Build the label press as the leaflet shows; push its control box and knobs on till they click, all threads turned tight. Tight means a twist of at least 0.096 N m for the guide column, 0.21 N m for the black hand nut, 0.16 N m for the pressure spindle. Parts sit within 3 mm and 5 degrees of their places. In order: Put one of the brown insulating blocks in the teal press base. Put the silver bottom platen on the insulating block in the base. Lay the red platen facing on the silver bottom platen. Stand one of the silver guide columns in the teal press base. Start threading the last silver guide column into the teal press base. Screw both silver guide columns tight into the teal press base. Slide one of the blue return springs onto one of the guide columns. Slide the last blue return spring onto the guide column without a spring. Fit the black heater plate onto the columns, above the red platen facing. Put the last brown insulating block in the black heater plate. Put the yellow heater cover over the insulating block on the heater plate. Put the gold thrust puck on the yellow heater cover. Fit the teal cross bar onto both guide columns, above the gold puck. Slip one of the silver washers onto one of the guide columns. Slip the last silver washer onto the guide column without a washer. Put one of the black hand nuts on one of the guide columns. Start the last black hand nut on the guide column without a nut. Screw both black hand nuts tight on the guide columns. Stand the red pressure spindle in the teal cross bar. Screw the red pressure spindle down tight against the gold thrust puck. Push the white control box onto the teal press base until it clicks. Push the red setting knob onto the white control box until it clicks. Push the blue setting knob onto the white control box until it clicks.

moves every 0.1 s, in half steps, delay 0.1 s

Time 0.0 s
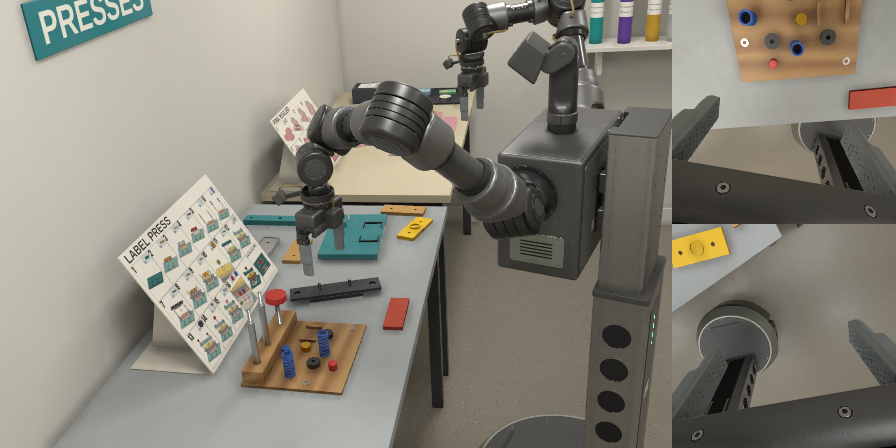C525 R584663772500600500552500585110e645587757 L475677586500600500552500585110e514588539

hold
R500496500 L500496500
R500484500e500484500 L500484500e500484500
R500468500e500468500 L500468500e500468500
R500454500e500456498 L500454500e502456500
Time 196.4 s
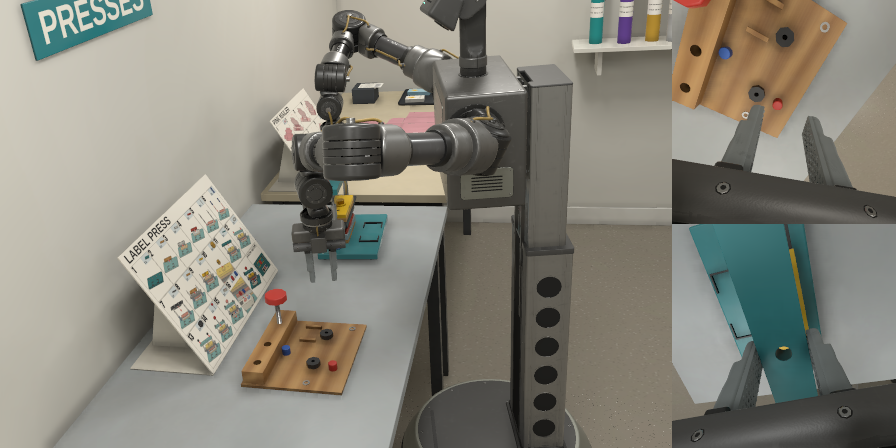C525 R481693744501600501402501517039e498598796 L472694597500600500600500501036e495603545

R502508500
R500508500
R500508500
R500508500
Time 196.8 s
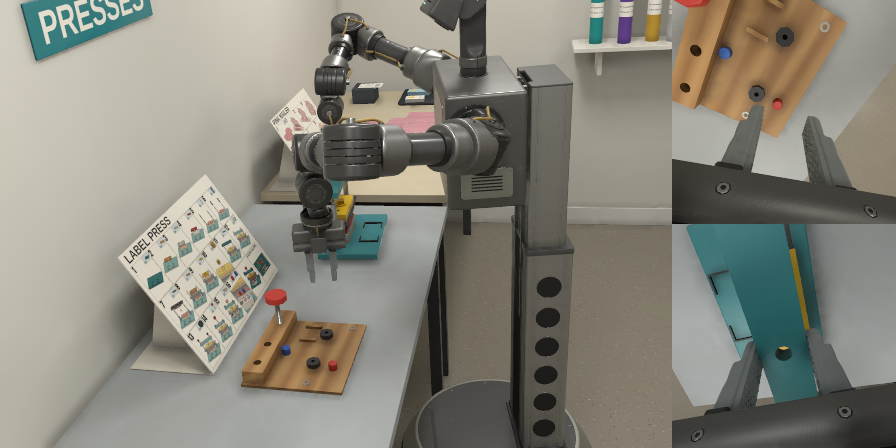C525 R481696744501600501402501517039e497600796 L472694597500600500600500501036e495603545

R502508500
R502508500
R500508500
R500508500
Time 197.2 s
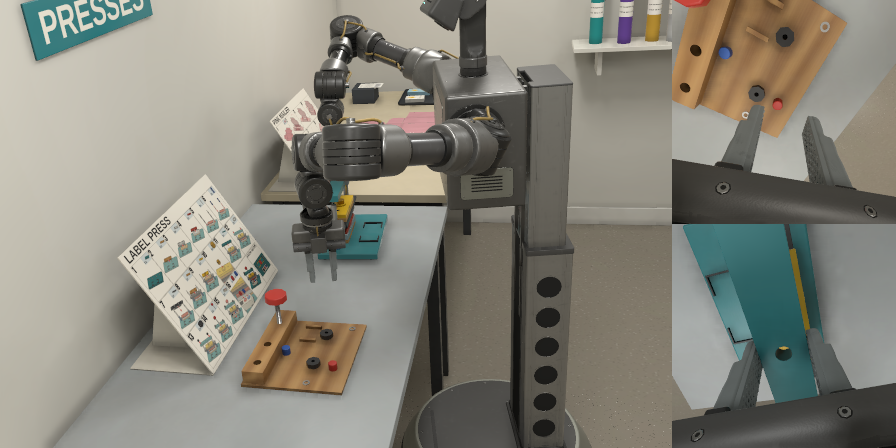C525 R481698744501600501402501517039e496602796 L472694597500600500600500501036e495603545

R500508498
R502508498
R502508500
R500506500
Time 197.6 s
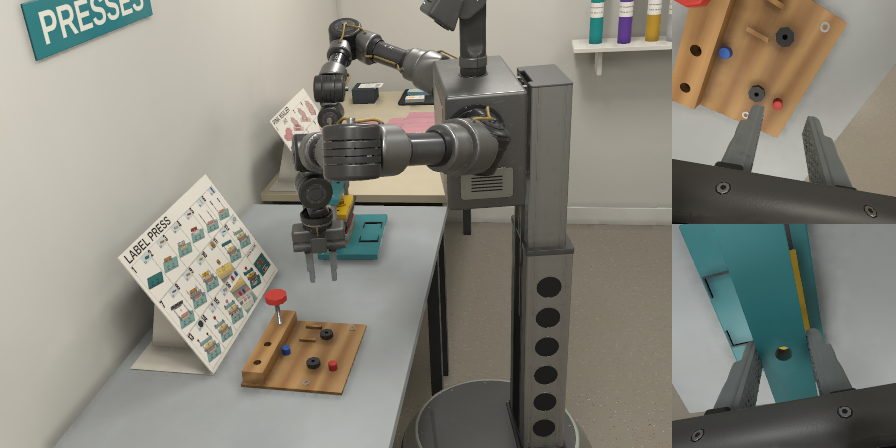C525 R481701744501600501402501517039e495604796 L472694597500600500600500501036e495603545

R500506500
hold
hold
R502502500500500500512 L500500500500500500493
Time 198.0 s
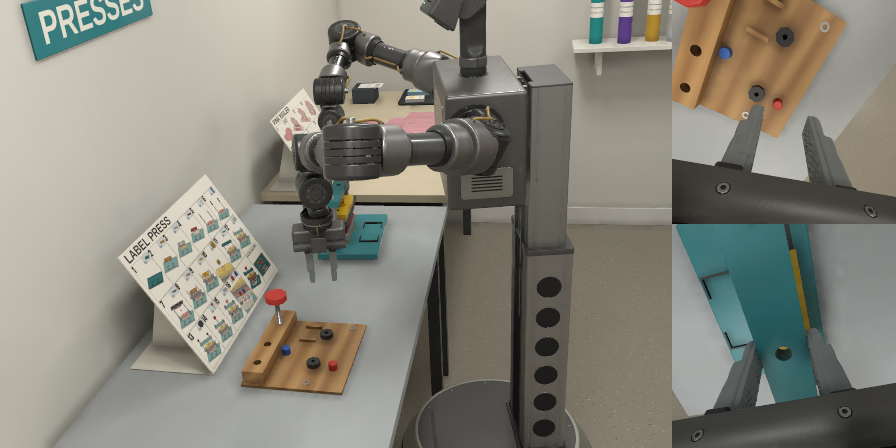C525 R481702744501600500402501517039e495605796 L472694597500600500600500501036e495603545

hold
hold
hold
R500498500 L500500498
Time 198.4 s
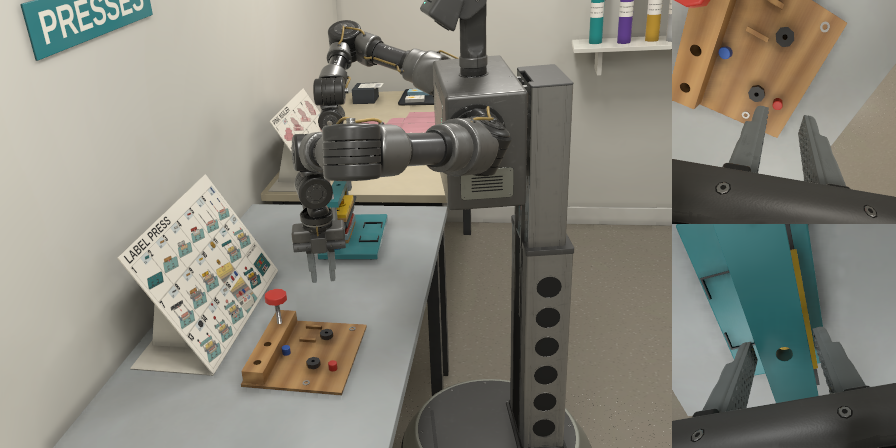C525 R481702744501600500402501517052e495605796 L472694597500600500600500501029e494603545

R500486500 L497510492
R500472502e510474501 L491522483
R495452514 L483546466
R485442531 L474566450
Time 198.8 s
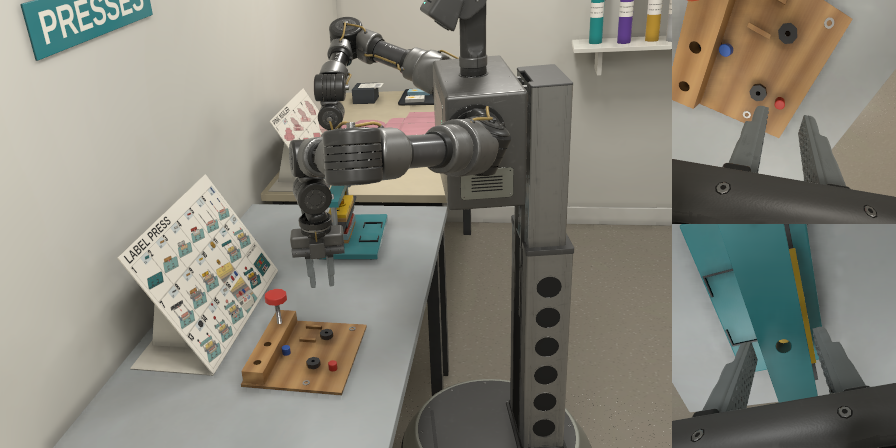C525 R481699744501600500402501517052e496603796 L471697595500600500600500501029e495604544

R470460566 L467584435
R456484597 L462596426
R448498616e552514555 L460600426
R445500622e545510542 L462598428e507566485
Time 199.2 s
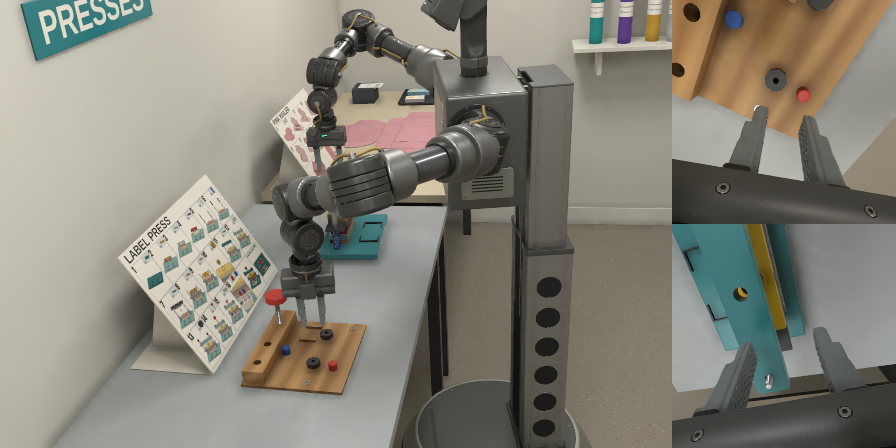C525 R474691759501600500402501517052e505600804 L464715581500600501600500501029e497616539

R448500618e533510531 L471588441
R448498616e526510524 L482578458
R448498616e515506513 L490558479
R450500616502500502500e504506504 L496538496
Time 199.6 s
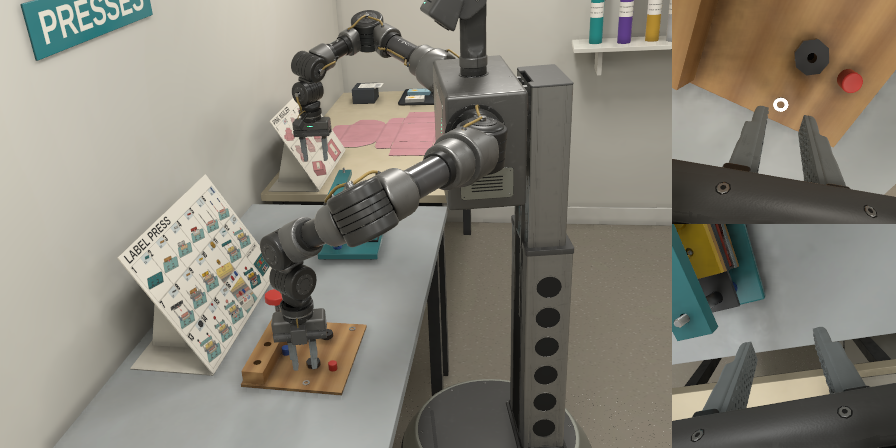C525 R462691784501600500402501517052e512602812 L459733570500600500600500501029e497628537

R455500607e494504497 L500518502
R460500589 L500506502500498500500
R471498562
R481498536
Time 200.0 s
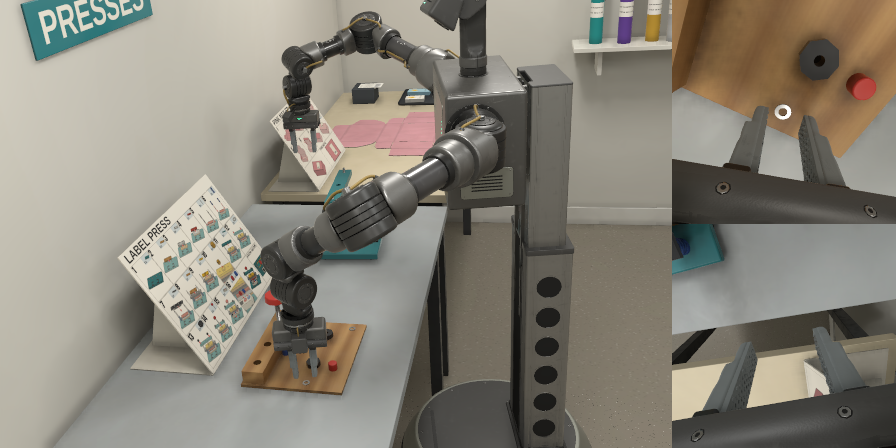C525 R454691805500600500402501518052e512603812 L458737570500600500600500502029e496631538

R490498517
hold
hold
hold
hold
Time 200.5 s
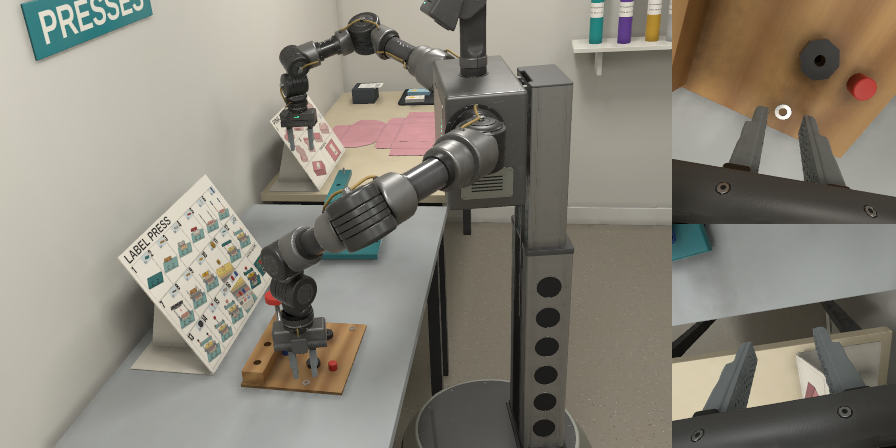C525 R452691808500600500402500517052e511604811 L458737570500600500600500502029e496631538

hold
R498502498
hold
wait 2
L500508498
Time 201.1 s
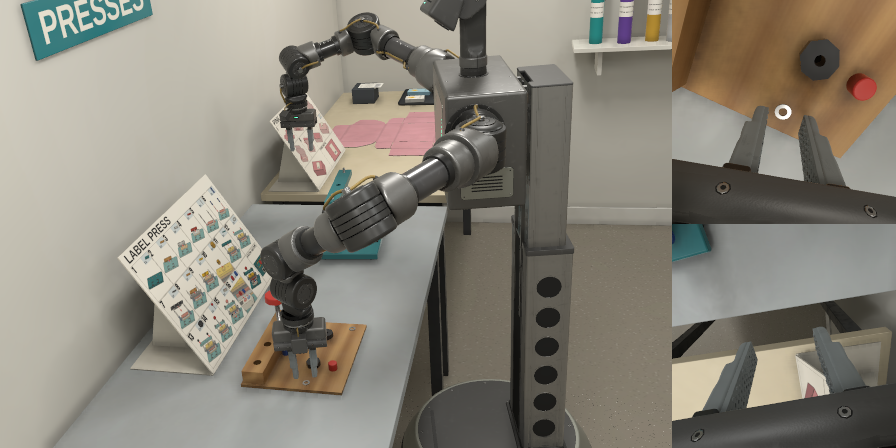C525 R452691808500600500402500517052e510604811 L458737570500600500600500502029e496631538

L498516498498500500500
L498520500
L500520500
hold
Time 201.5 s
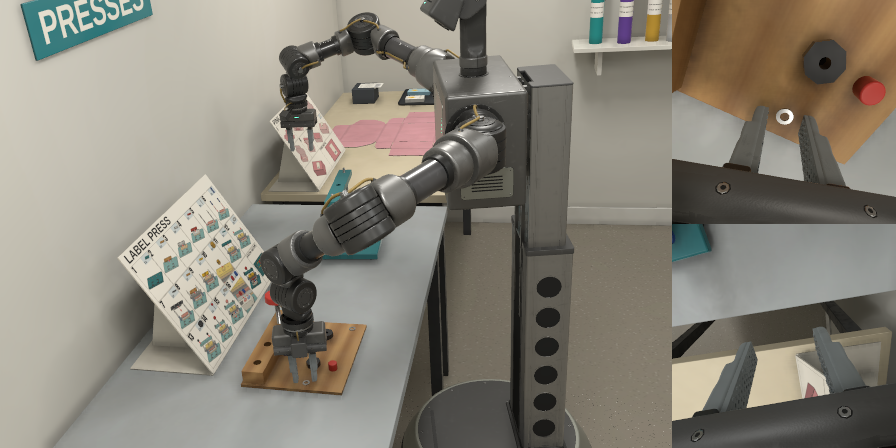C525 R452691808500600500402500517052e510604811 L458739570500600500600500502029e495632539

hold
hold
L500502500
L500504500
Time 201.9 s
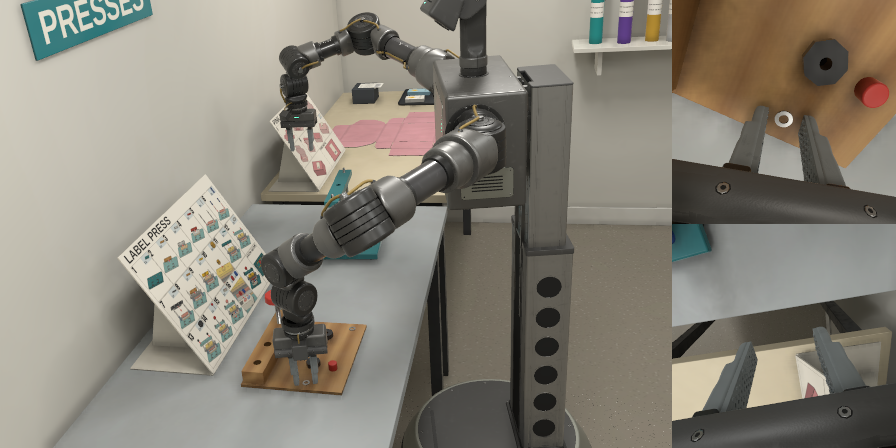C525 R452691808500600500402500517052e510604811 L458741570500600500600500502029e495633540

L500506500
L500506500
L500500500
hold
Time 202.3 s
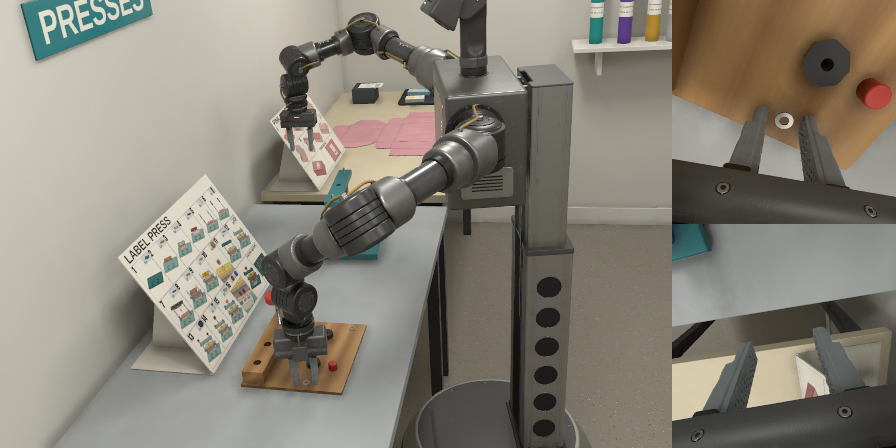C525 R452691808500600500402500517052e510604811 L458742570500600500600500502029e495634540

hold
hold
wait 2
L500500500500500500483
hold
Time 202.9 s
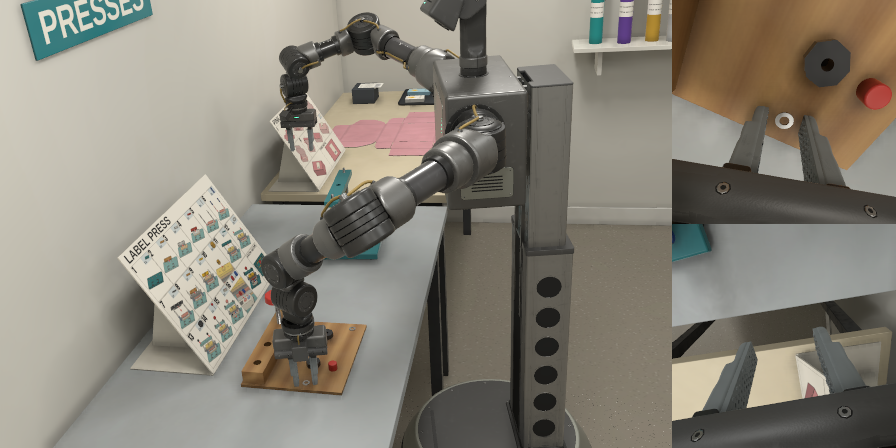C525 R452691808500600500402500517052e510604811 L458742570500600500600500502029e495634540

hold
hold
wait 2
R511500493 L500486500
R521502484 L500470504
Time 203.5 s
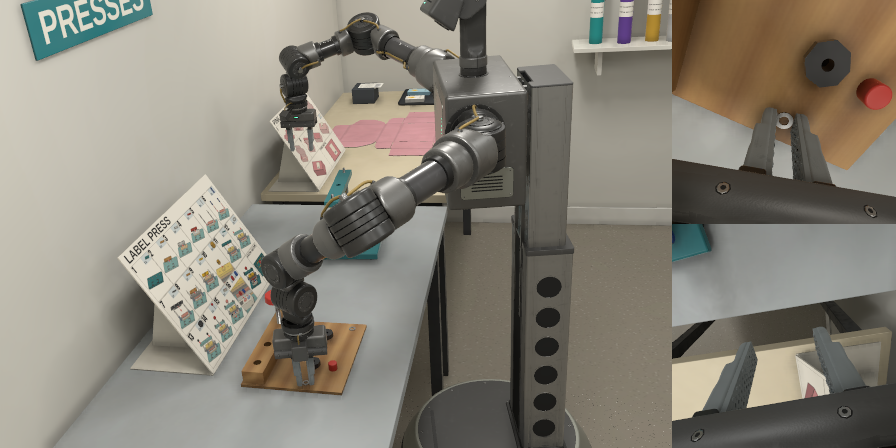C525 R452691808500600500402500517052e510604811 L458742570500600500600500502015e495634540

R543504472 L496446522
R560506461 L492430543
R570508456 L486426575
R568510454 L479430599e451460554
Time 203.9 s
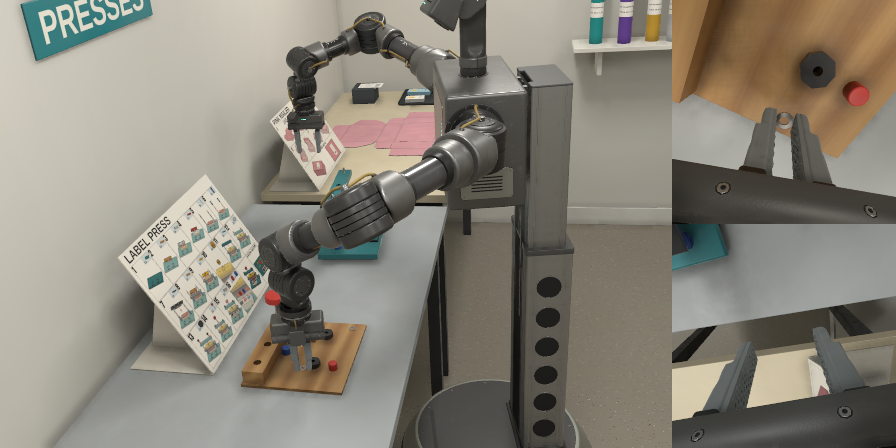C525 R460692802500600501402500517052e516604815 L457732574500600500600500502015e495629540

R549508466 L474434610e444460567
R530506478 L474434612e446460574
R515502489 L476432614e449460578
L476432612e453458584
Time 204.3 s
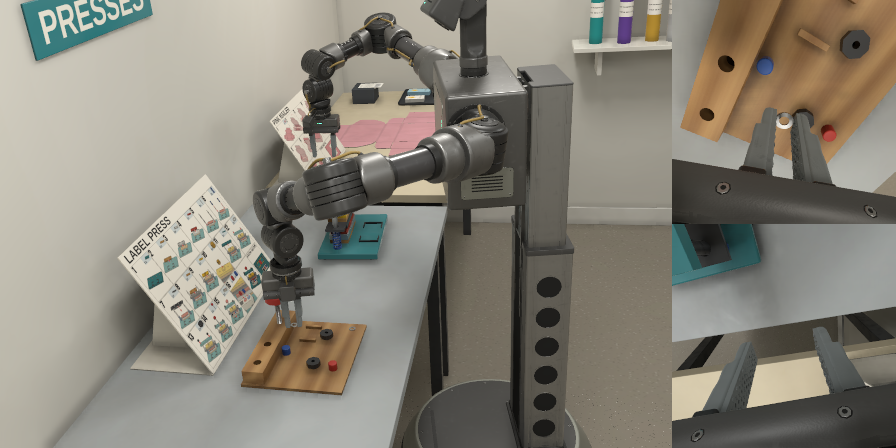C525 R471694795500600501402500517052e523606819 L452717596500600499600500502015e484620552

L478434611e458456587
L476434612e464442597
L476432614e469442606
L476434614e477448602
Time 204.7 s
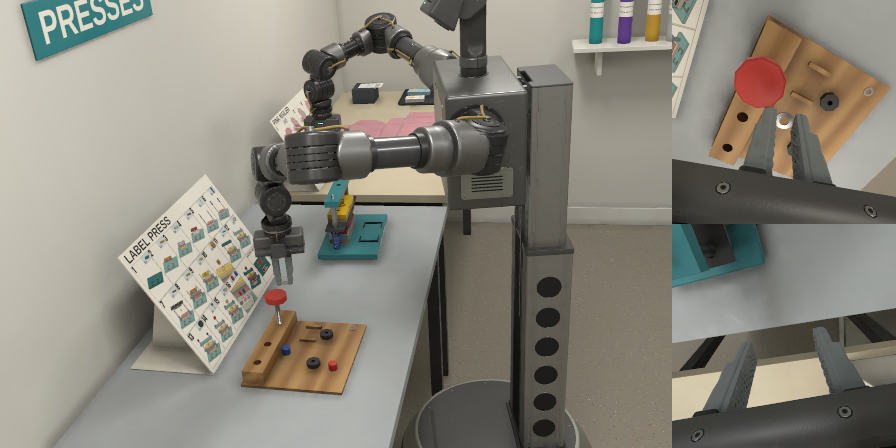C525 R471694795500600500402500517052e523606819 L448703620500600499600500502015e475610571

L476440614e481462605
L474448618e490454616
L473460622e495462626
L473472624
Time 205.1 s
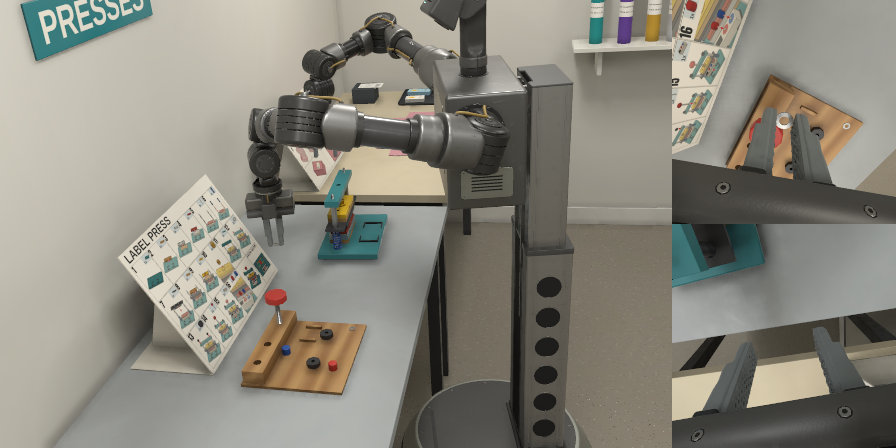C525 R471694795500600500402500517052e523606819 L442690644500600499600500502015e471600594

L476484614
L479492599
L484498569
L490500543
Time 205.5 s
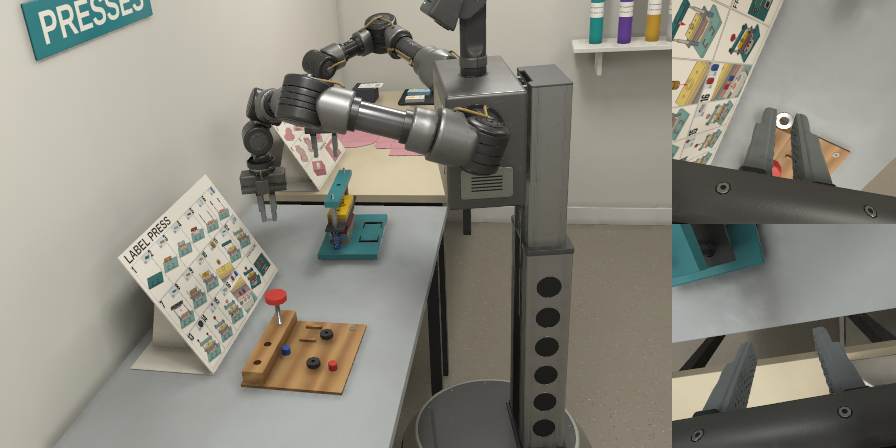C525 R471694795500600500402500517052e523606819 L438686666500600499600500502015e471599620

L496500518
hold
hold
hold
